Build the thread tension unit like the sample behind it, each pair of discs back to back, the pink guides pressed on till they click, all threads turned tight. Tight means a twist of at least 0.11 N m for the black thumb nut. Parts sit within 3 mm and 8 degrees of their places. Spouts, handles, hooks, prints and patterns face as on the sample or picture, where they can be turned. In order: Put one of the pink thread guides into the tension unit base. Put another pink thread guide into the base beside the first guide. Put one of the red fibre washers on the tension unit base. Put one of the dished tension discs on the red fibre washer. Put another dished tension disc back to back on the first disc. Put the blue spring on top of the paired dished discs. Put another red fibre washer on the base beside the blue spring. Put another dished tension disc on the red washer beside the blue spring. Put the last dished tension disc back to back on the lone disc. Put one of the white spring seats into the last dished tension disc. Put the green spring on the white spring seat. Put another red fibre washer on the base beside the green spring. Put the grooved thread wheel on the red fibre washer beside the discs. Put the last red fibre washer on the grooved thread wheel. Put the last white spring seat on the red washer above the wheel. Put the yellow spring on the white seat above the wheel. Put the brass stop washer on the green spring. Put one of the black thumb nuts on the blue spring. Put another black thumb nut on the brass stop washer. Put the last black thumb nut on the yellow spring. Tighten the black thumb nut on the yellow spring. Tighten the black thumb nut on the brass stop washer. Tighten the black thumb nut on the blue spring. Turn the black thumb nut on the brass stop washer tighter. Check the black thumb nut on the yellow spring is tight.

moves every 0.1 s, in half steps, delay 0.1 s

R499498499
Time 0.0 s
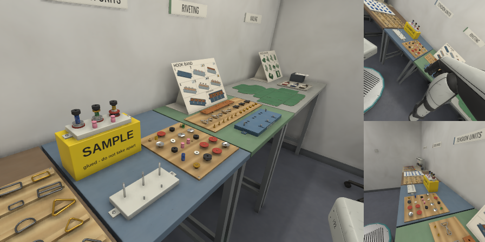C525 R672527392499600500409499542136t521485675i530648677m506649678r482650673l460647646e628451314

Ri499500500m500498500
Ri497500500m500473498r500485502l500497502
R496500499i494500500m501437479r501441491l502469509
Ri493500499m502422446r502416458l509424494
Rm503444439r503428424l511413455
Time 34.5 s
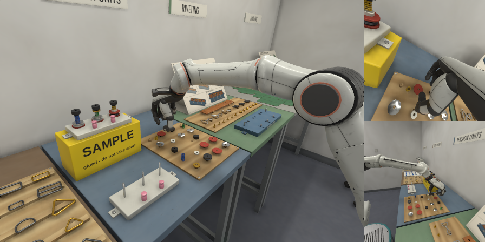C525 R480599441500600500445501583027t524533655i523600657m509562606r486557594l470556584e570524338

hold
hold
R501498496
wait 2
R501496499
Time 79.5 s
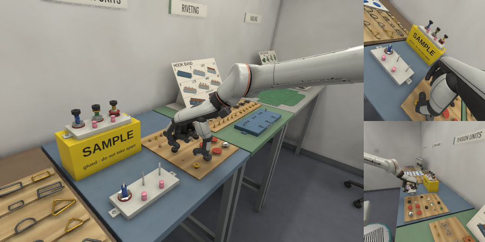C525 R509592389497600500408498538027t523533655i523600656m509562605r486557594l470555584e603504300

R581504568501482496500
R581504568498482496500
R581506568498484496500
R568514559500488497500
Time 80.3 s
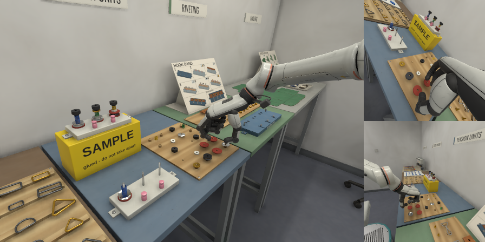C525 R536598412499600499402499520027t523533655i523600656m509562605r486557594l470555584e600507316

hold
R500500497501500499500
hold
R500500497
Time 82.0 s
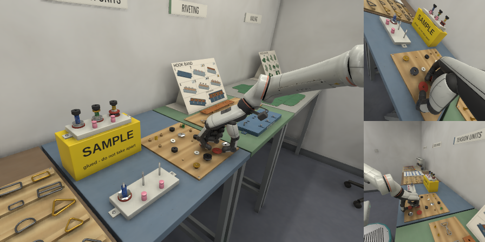C525 R536607411500600499402500520018t524539655i524596656m509562605r486557594l470555584e599507317

Rt500501500i500495500
Rt499496500i500495500
Rt500496500i501495500
Ri501495500
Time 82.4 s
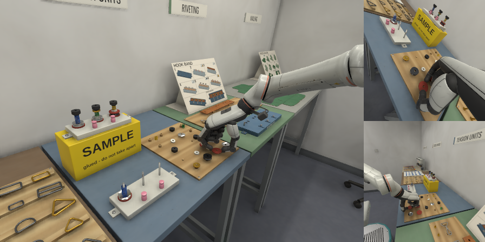C525 R536607411500600499402500520018t523537655i525590657m509562605r486557594l470555584e599507317

Ri500495500
Ri500495500
Rt500505499i500498499m500500499r500500499
R501500499t501508499i501496498m500500496r500500496l500501497
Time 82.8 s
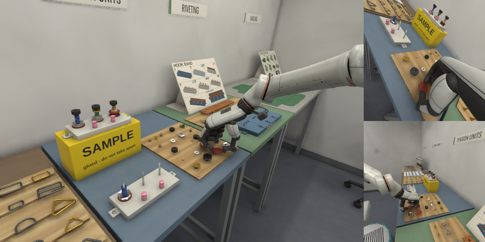C525 R535607411500600499402500520017t524536655i525588657m509562605r486557594l470555584e599507317

Ri501496497m500500495l501500496
Rt501506499i501495498m500500495r500500496l501501496
R501496499m500500495r500500496l501501496
R500488497t500506498m500500496r500500496
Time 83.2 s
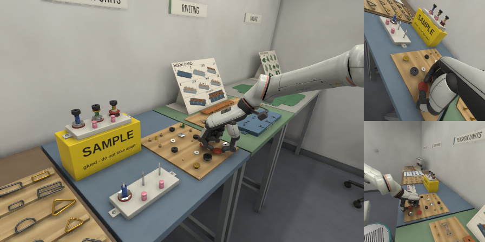C525 R536606411500600499402500520015t524539655i525588657m509562599r486557589l470557580e599507317

R500472497m500500496r500501496l500501497
R501456499m500500496r500501496l500501497
R488450489500502500500m500500496r500501496l500501497
R466454472500504500500m500500496r500501496l500501497
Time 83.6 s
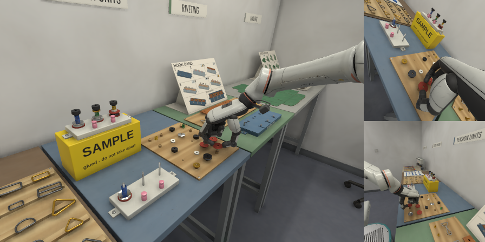C525 R535599410500600499402500521014t524540655i525589658m509562593r486557584l470558576e600506314

R442464453500508500500m500501496l500501497
R426480439500510500500r499501497
R417492434500512500500
R416494432501514501500m500501499r499502499
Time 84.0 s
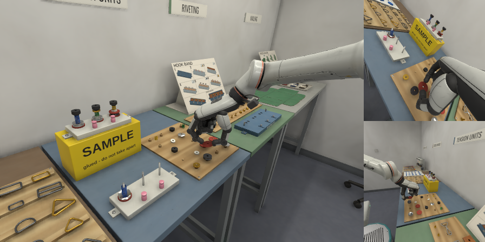C525 R519594398501600499404501528015t524540655i525589658m509563590r486558580l469559573e601505306

R417496431501516501500
R417494431501516501500
R414494431500516503500r500502499
R417494434500516503500
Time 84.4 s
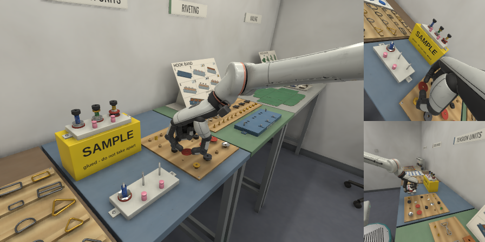C525 R501593383501600500408501540015t524540655i525589658m509564589r486560580l469559573e601504301

R417496431500514503500
R416494432500514503500
R422494438499512501500
R430496443499510501500
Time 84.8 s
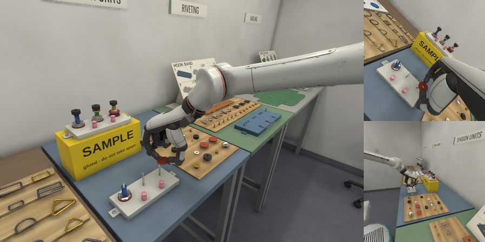C525 R483592368501600500413501549015t524540655i525589658m509564589r486561580l469559572e598504301

R447496455500508503500
R464496471
R482496484499502501500
R493500493
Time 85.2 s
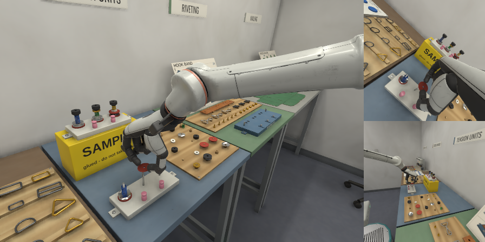C525 R474591361501600500415501552015t524540655i525589658m509564589r486561580l469559572e594505301

R500500500
hold
hold
hold
